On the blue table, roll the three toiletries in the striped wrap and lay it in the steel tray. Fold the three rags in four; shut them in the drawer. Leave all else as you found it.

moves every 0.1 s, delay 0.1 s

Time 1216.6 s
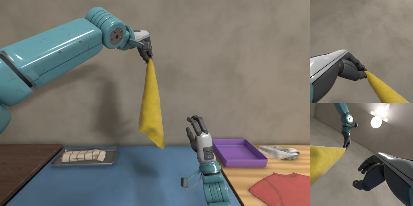C517 R533559373476474593506403475034t515523624i521571625m504572625e542609266 L495499390525571566475571434000t515461625i522450625m504451627e435516292 E500517

hold
hold
hold
hold
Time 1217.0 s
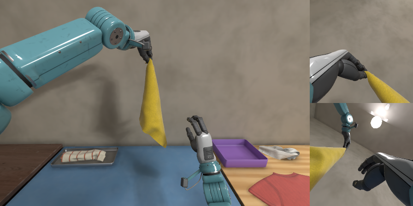C517 R533559373476474593506403475034t515523624i521571625m504572625e542609266 L495499390525571566475571434000t515461625i522450625m504451627e435516292 E500517

hold
hold
hold
hold
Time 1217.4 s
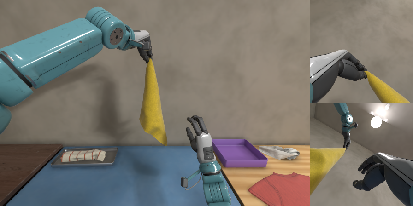C517 R533559373476474593506403475034t515523624i521571625m504572625e542609266 L495499390525571566475571434000t515461625i522450625m504451627e435516292 E500517

hold
hold
hold
hold
